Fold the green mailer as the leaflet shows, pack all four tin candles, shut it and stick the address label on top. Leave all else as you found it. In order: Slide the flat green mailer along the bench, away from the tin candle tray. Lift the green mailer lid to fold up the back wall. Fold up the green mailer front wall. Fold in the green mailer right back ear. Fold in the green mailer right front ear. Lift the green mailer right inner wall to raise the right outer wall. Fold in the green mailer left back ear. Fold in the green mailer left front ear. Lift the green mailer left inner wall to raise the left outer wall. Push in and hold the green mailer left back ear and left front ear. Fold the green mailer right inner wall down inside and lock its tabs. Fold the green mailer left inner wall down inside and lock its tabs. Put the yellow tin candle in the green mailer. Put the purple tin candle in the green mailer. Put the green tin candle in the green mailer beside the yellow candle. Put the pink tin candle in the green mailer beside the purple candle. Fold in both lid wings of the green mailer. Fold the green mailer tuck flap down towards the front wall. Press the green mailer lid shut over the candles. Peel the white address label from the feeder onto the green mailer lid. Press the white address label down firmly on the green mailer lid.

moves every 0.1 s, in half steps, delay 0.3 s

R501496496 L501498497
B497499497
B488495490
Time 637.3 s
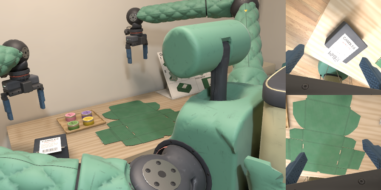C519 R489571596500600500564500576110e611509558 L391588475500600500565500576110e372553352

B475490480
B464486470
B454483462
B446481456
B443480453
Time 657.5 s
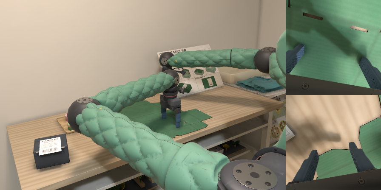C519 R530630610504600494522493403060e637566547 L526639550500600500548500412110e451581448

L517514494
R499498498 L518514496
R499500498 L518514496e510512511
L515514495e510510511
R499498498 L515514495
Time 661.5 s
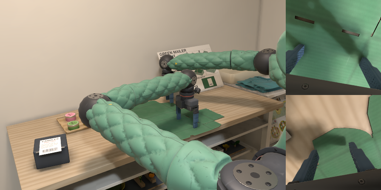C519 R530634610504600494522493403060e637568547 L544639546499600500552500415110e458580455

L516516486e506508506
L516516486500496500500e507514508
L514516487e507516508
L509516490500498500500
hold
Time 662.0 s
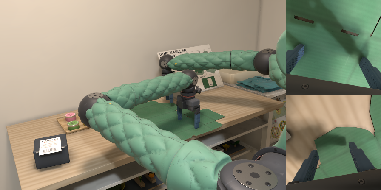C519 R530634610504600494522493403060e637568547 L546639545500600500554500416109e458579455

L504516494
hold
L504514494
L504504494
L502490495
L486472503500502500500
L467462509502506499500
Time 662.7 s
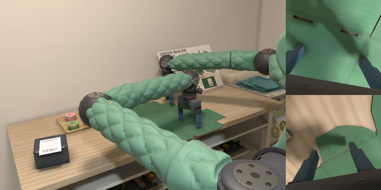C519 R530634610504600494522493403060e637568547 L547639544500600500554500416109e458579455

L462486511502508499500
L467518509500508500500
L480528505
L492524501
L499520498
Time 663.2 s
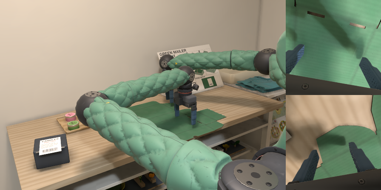C519 R530633610504600494522493403060e637568547 L541635546500600500551500414110e456577453

L499522498e504516505
L499524498
hold
hold
hold
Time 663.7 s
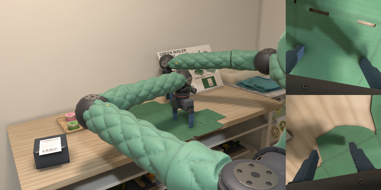C519 R530633610503600494522493403060e637568547 L539639547500600500550500413110e456580453

R493512505500502500500
R486526509500504500500
R489526506
R496516499
R502504493
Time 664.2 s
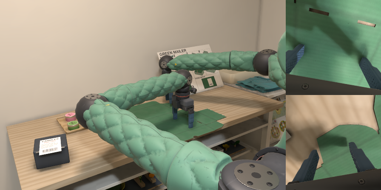C519 R529636611503600494521493403060e636569548 L539639547500600500550500413110e456580453

R502500487
R502500487
R500500489
hold
hold
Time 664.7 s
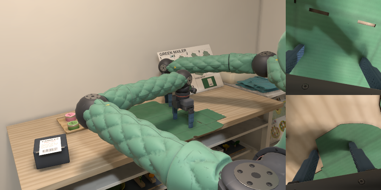C519 R528639610503600494521494402061e635571548 L539639547500600500550500413110e456580453

R500494494
R499488492
R501470491
R502454489
R504444486
R507438483e492478494
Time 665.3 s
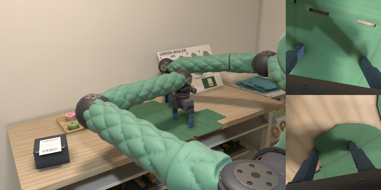C519 R528638610503600495520494402061e636571548 L539639547500600500550500413110e456580453

R510438480497496499500
R512438475497494499500
R513442472497494499500
R517444469497494499500
R517446464497494499500
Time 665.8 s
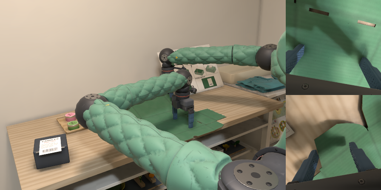C519 R530624608503600495521495402062e638563547 L539639547500600500550500413110e456580453

R516454467498494501500
R503488490498498501500
R489526517497504499500
R480552526499506498500
R480556526500506500500 L499524496
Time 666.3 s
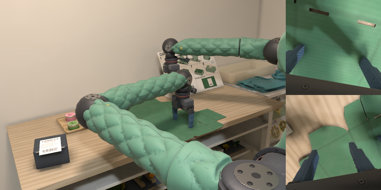C519 R534610600503600495526495404060e646557546 L539639547500600500550500413110e456580453

R485558524500504500500e455536503
R486558522500504500500
R488546519499504498500
R490536519
R491526516497500497500
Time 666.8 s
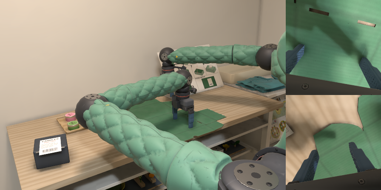C519 R530625608504600494522493403060e638563547 L539639547500600500550500413110e456580453

R493518511494500496500
R496508506
hold
R501496497500500500500
hold
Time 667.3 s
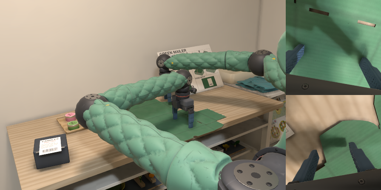C519 R527633612506599490520489403060e630569547 L539639547500600500550500413110e456580453

R499498496500500500510 L499522498
R499500496 L499508498
R501502496 L496492495
R502502495 L485472488501500497500
R502498493500500500500 L466458476504500494500
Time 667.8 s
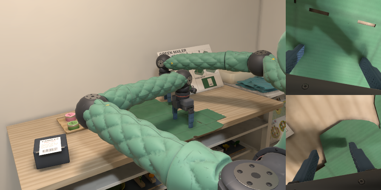C519 R527634612506599490520489403062e629569547 L539639547500600500550500413110e456580453

R500496489 L436466457507500489500e441506440
R499498490 L407484441508500487500e418522410
R500502494499500498500 L394496433509500484500e412536395
R501506496 L395500435509500484500e419540391
L395500437509500484500e430536391
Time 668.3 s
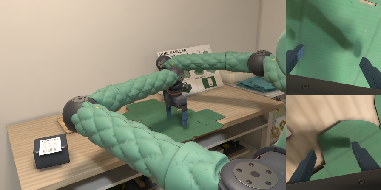C519 R527635611506599490520489403070e630569547 L529633541505600503550500413110e448578445

R503504497 L395500435509500484500e434540383
R502502495498500501500 L395498437507500485500e443536384
R502500493 L406498442507500485500
R502506495 L430514457505500490500
R501500497 L460522476502500495500
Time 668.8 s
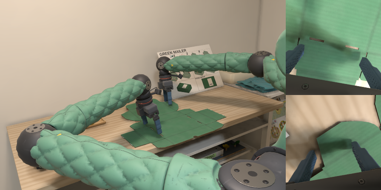C519 R528636611507599489520488403070e631570547 L503633526519598511550501413110e425586413

R504504499 L485526488501500497500
R505504496 L499520496
R509500488 L504518499
R511494483 L502518499
R510472486497500499500 L502520499
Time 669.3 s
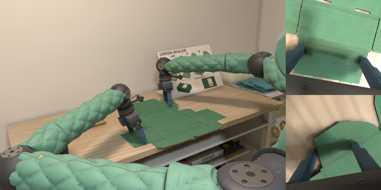C519 R527637610507599488520487403070e631571547 L486637516527595516550500413110e418592394

R507448489495498498500
R509428484490494501500
R515416476486490507500
R520410467480486515500e521482499
R525412462478484522500e537488502
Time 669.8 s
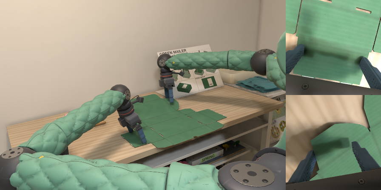C519 R530630607507599486521485403071e633568547 L486638516527595515549500413110e417593394

R530414453476486528500
R536416445473488531500
R543426434473490531500
R544442432473494531500
R527492461478500529500
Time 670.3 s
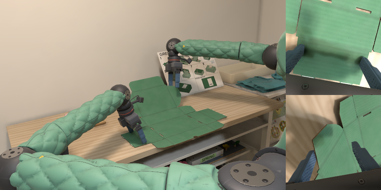C519 R536608598492595469536474410071e646563547 L486638516527595515549500413110e417593394

R507540489484502527500
R498576501486502522500e517566507
R502576493489504517500
R518536468495502510500
R533484442
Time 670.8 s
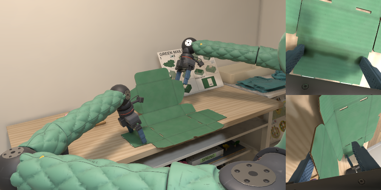C519 R542605588469582452546469417071e666572548 L486638516527595515549500413110e417593394

R541464424506500504500
R547470418513500508509e582490480
R552486412517500511500 Le504510511
R554500407519500510519
R552520407519500510500
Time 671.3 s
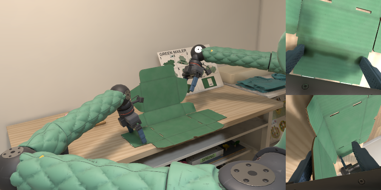C519 R549609575461579452548473416071e681578546 L486638516527595515549500413110e417593394

R550536413519500510500
R543546428516498509500
R533550442513498508500
R523544458508500504500
R515534471
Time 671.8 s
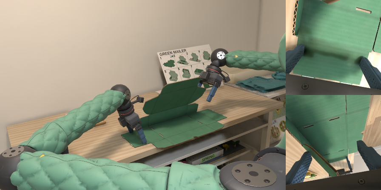C519 R563613551452582468549495413090e708579537 L486638516527595515549500413110e418593394

R507518485
R499500496
R485466522492500496500e465482516
R470438547486500490500e437472531
R455428571481500488500e413478541
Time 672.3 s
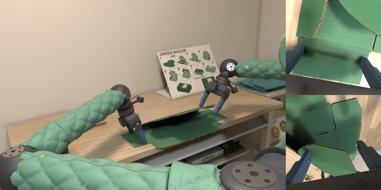C519 R568622543450582472549501413090e718584532 L486638516527595515549500413110e418593394

R447438584476500487490e393482546
R443464592476500485500e380488544
R438484600478500486500e370494541
R437512605481500488500e368504536
R446528601484500491500
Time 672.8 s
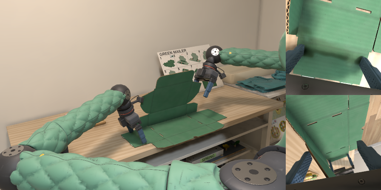C519 R559609558456581460549484414090e702578540 L486638516527595515549500413110e418592394

R493518577492500494500
R544496548505500496470
R579490515530498494500
R580500487549494487500
R565506462560492483500e571464477
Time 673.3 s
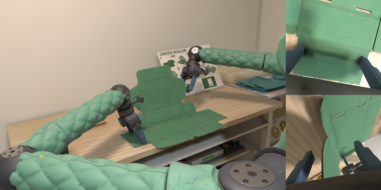C519 R549611585465577447547466419069e676578547 L486638516527595515549500413110e418592394

R542512443560494483500e560462477
R505514418549496489500
R475518399535500492500
R457520390527502493500
R453518391523502494500e463480509
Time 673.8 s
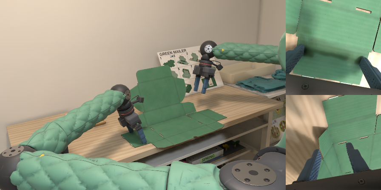C519 R565612579476595482549496413050e695570541 L486638516527595515549500413110e417592394

R455518389522502497500e453480510
R455518391520502497500e443478512
R455518391522502497500e426476513
R453520391521502495500e414476515
R448528393516502497500e402482515
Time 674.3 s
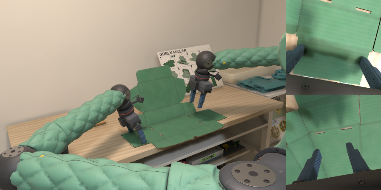C519 R554618548482598512548519414050e691564541 L486638516527595515549500413110e418593394

R443536397510500499500e393492514
R440544407e395502514
R440548413
R452538430
R464528447
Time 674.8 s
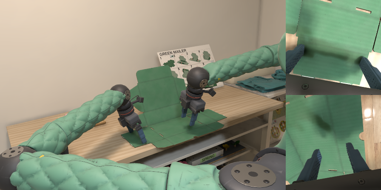C519 R540626520485595527548530417050e669558545 L486638516527595515549500413110e418593394

R482514472
hold
R502498499
hold
hold
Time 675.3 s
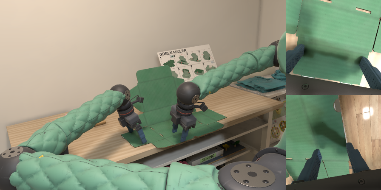C519 R529635506485595526548530417050e649560547 L486638516528595515549500413110e418593394

hold
R503498501
hold
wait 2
R503516497500502500500 L502522499
R505532496 L502524499
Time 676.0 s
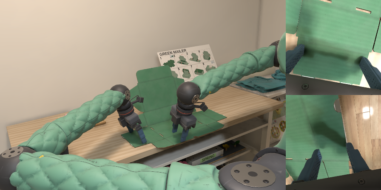C519 R529634506485595526548530417050e649560547 L486638516528595515549500413110e418593394

R501524504500502500500
R495506510497502499500 L502526499
R495492510490500495500e497498499
R496482508484500491500
R494476508479500488500
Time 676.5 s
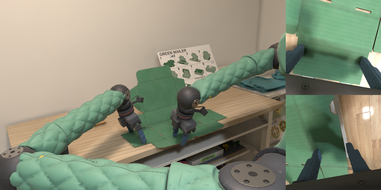C519 R530639507486595526546530417050e648563547 L486638516528595515549500413110e418593394

R494474508479500488500
R492470513485500493500
R489468517493502498500
R486466522498502501500
R483468525
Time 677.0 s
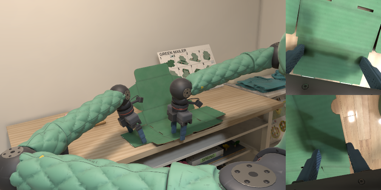C519 R529635509495599510549511413051e648562547 L486638517527595516550500414110e418593394

R484472527
R484474527
R483480529
R482488532
R482494534
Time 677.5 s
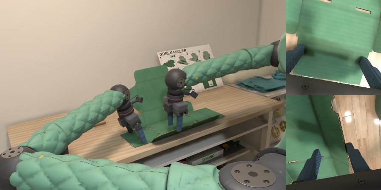C519 R526627514497600507549508413051e648560547 L486638517527595516551500414110e418593394

R482498534
R482504534
R482506534
R483510531e485508501
R485514531
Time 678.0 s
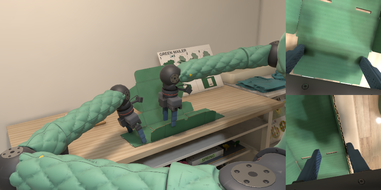C519 R521626522496600507549508413050e646560547 L486638517527595516551500414110e417593394

R488518525
R492518520
R498512511
R501504504
R506488494
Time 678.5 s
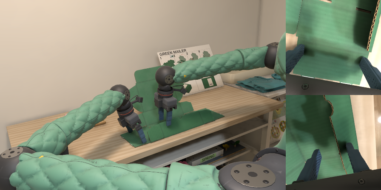C519 R517629529496600507548508413050e643562547 L486638517527595516551500414110e417593394

R511474483
R516466473
R520464467
R522464465
R522464465
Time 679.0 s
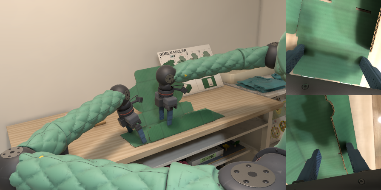C519 R518627528496600507548508413050e643562547 L486638517527595516551500414110e417593394

R515460476
R511462494500500500530
R530474525497500503500e536498500
R555488553493500505500
R576494573490500508500
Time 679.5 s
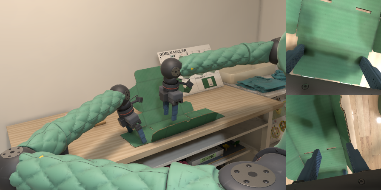C519 R522617520496600508548509413050e647557546 L486638517527595516551500414110e417593394

R583496581490500508500
R587494586488500508500e607538496
R583494585488498508500e597534492
R576494590489498510500e585534489
R572492591487500511500
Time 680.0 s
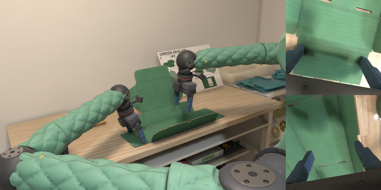C519 R540614537490599501548505412080e668561546 L486638517527595516551500414110e417593394

R568490593485500512500
R566490598487500511500
R554492600489500510500e528524495
R538492601490500508500e504516501
R511494587495500504500e474512511
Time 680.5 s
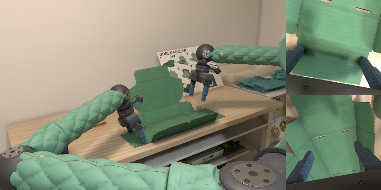C519 R560613562480597488549499413080e693570542 L486638517527595516551500414110e417593394

R492496573e458506515
R489496540e464502513
R495498510e479504507
Re487502505
hold
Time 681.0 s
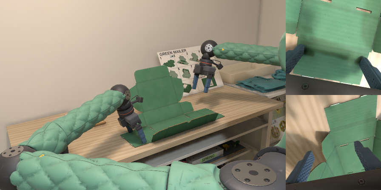C519 R566612586475595482549496413080e694573542 L486638517527595516551500414110e417592394

hold
hold
R497498497
R494498496
hold
hold
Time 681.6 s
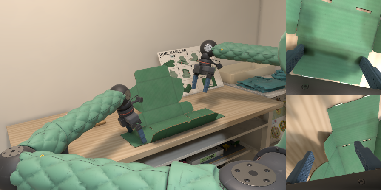C519 R566612586475595482549497413080e694573542 L486638517527595516551500414110e417592394

hold
R481522490508498506500
R464552483516498509500
R460576482515498507500
R463582485511498507500e480530509
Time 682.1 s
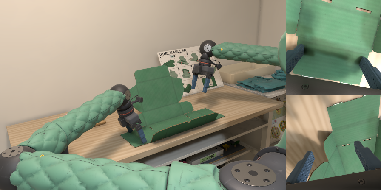C519 R565612586475595482549497413080e693573542 L486638517527595516551500414110e417592394

R470576487
R481556488
R507526476
R534494465
R540474452503500501500
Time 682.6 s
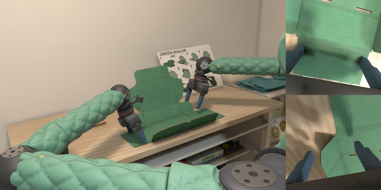C519 R556632582469595492550509414080e692580543 L486638517527595516551500414110e417593394

R533474442503500501500
R516478437506502500500e520486491
R501482436509502497500
R482482443512502492500
R470484449513502489500
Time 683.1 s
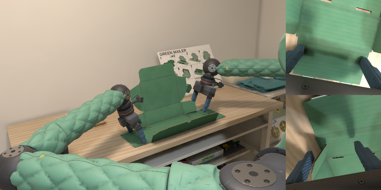C519 R562631573468595493550510414080e701581540 L486638517527595516551500414110e417593394

R456486460513500489500
R448492472511500490500
R441498483507500491500
R439504494506502492500
R443514505504500492500e426492518
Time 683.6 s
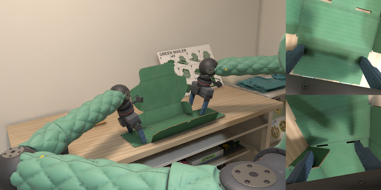C519 R556627558476597505549517415080e696575541 L486638517527595516551500414110e417593394

R449518512502500495500
R471510508
R490500501502500499460
R504478494501498502460
R509458488501500502460
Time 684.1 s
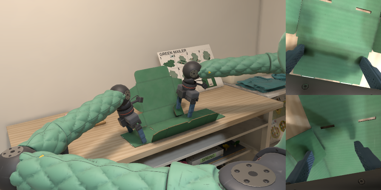C519 R541631559483598509550517415080e678571546 L486638517527595516551500414110e418593394

R521440486500500500460
R534432482500500500460
R554456473504500499500
R571488460508500497500e556492485
R588506450508502497500
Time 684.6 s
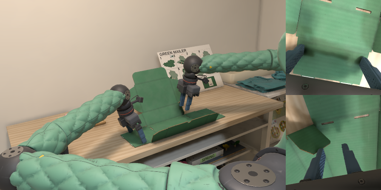C519 R544621557482598510550517415023e679569546 L486638517527595516551500414110e417593394

R597508445509502497500
R601510443509500495500
R597514445509500495500e581510470
R577538460508500497500
R552564478506502498500
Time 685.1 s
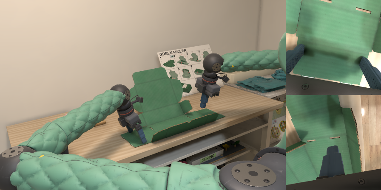C519 R565619545484597517549523416000e697567540 L486638517527595516551500414110e417593394

R522574497503502497500
R500564513
R488526532494500496500
R486490545490500495500e476492510
R480476547490500495500
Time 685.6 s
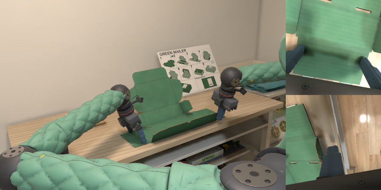C519 R580633538487597522549526417000e713574534 L486638517527595516551500414110e417593394

R473478543492500494500
R462484537
R454486531
R444484515503500503500
R439482500507500508500e451490517
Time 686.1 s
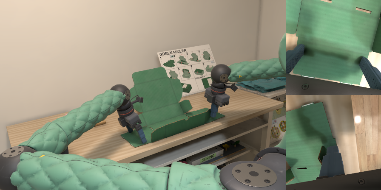C519 R575632550491599515550517415000e707573537 L486638517527595516551500414110e418593394

R443484484508498512500e464492513
R451486468510498516500e475498509
R460490459510500518500
R468496452510500516500
R477504447509498514500
